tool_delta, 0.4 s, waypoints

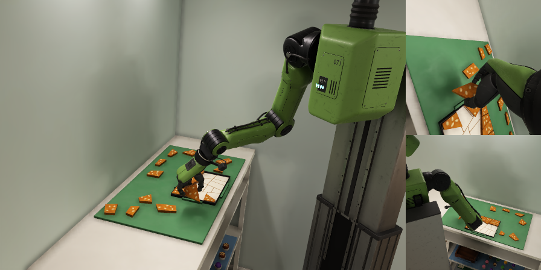R 5 683 1219, 12 92 38, -95 22 -23, 28, tips 16 15 124, 15 73 125, 6 44 67, -10 41 60. Base. Camera 1618, 3 36 93, 100 -7 0

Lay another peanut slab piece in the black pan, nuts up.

R463449535487537534485t500505499i500496499m500500500r500500500 B500500500
